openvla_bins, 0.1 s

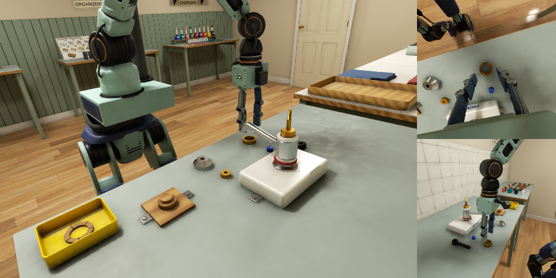R 133 -53 776, 7 90 44, 76 -33 56, 57. Base. Camera 374, -6 -90 -44

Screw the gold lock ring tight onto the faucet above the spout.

128 131 130 128 128 128 105 128 128 128
